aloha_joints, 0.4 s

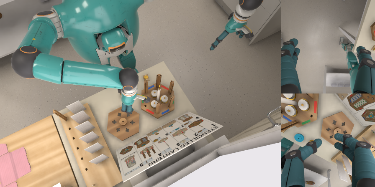R joints 128 47 -108 97 -60 71 -68, 454 -76 1042, 2 -5 -100, 68 -74 5, 28, tips 0 -23 145, 12 22 147, -12 22 147. L joints 91 96 -64 97 -73 101 -65, 416 433 1107, 0 0 -100, 0 -100 0, 126, tips 0 75 145, 12 -74 147, -12 -74 147. Torso joints 476. Base. Camera 733 -149 1885, -33 15 -93, 47 88 -3
[1.588, 1.671, -1.122, 1.693, -1.282, 1.763, -1.136, 1.00, 0.000, 0.075, 0.145, 0.012, -0.074, 0.147, -0.012, -0.074, 0.147, 2.242, 0.812, -1.880, 1.691, -1.051, 1.246, -1.189, 0.22, 0.000, -0.023, 0.145, 0.012, 0.022, 0.147, -0.012, 0.022, 0.147, 0.476, 0.000, 0.000, 0.000]

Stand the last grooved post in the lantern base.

[1.589, 1.672, -1.122, 1.695, -1.283, 1.764, -1.134, 1.00, 0.000, 0.075, 0.145, 0.012, -0.074, 0.147, -0.012, -0.074, 0.147, 2.309, 1.138, -1.998, 1.985, -1.093, 1.215, -0.989, 0.22, 0.000, -0.023, 0.145, 0.012, 0.022, 0.147, -0.012, 0.022, 0.146, 0.476, 0.000, 0.000, 0.000]
